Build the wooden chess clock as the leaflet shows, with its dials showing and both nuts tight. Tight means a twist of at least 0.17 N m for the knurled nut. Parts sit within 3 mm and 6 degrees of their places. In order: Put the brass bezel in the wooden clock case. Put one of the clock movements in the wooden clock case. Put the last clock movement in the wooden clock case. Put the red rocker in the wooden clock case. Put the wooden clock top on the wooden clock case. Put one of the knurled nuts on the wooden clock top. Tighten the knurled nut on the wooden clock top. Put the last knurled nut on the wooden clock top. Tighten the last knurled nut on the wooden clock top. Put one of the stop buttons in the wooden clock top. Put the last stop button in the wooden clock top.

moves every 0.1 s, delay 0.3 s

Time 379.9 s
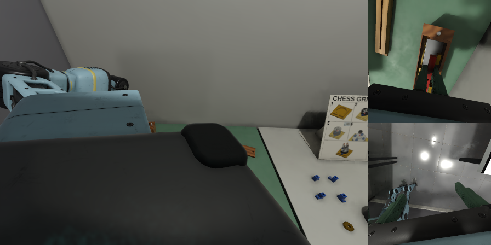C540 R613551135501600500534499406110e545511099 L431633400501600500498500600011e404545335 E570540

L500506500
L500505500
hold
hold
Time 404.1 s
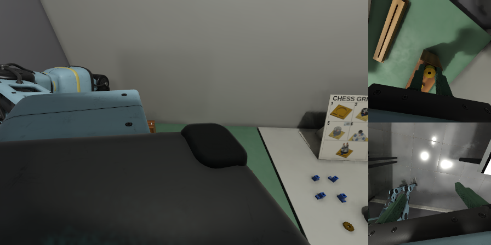C540 R612551135501600500534499406110e545511099 L411630399500600500483500599024e400545329 E570540

L500501500500553500500
L500501499500553500500e500504499
L500501499500553500500
L500501499500550501500e499505499
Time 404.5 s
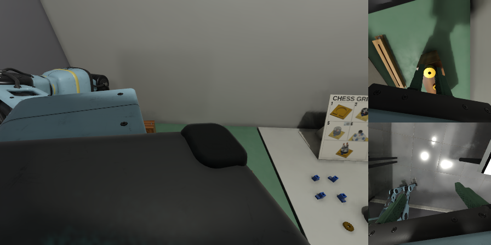C540 R612551135501600500534499406110e545511099 L411630399501600501558499581024e399548327 E570540

L500501499500531500500
L500501500500511500500
hold
hold
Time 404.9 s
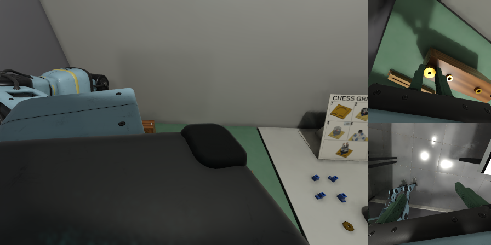C540 R612551135501600500534499406110e545511099 L411630399500600500599500517024e399549327 E570540

L500500499500476500515
L500500499500452500509
L500500500500444500500e501498501
L501500500499443499500
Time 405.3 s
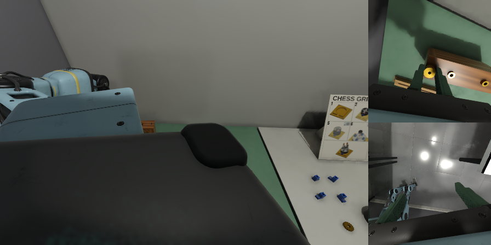C540 R612551135501600500534499406110e545511099 L411630399500600501600500507024e399549327 E570540

L500500500500443499500
L500499501500443500500e500496501
L500499500500444500500
L500500500500443500500
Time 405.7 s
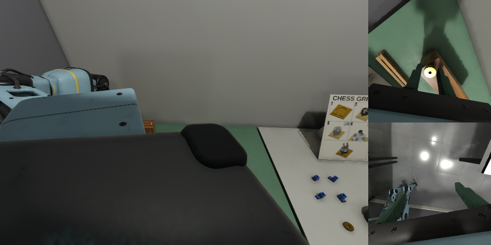C540 R612551135501600500534499406110e545511099 L411630399501600500566500575033e399547327 E570540

L500500500499442500500e502496502
L500500500500441499500
L500500500500440500500
L499499500500440500500e502494502
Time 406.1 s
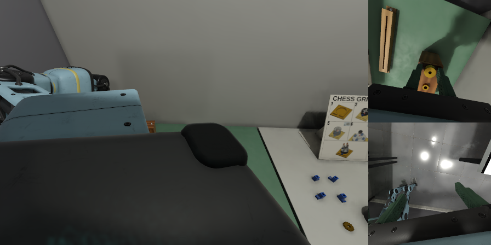C540 R612551135501600500534499406110e545511099 L412630399500600501488500599033e400545328 E570540

L500499500500440500500
L500500500500441500500e502494502
L501500500500441499500
L500500500500441499500e502493503
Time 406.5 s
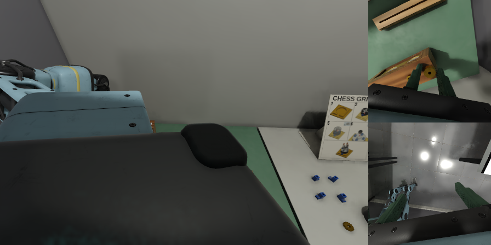C540 R612551135501600500534499406110e545511099 L411630399500600500415500552033e401543329 E570540

L500500500499440500500
L500499500499439500500e504492505
L500499501500439500500
L500499501500440500500e505491504
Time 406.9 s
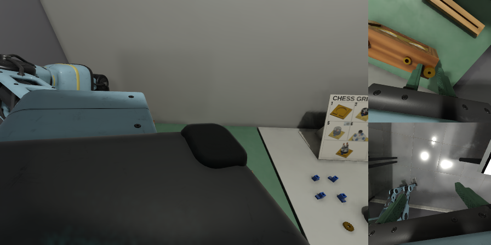C540 R612551135501600500534499406110e545511099 L411630399501600501406501467033e402540330 E570540

L500500500500441500500
L500500500500440500500e506490505
L500500500500440499500
L500500500500441499500
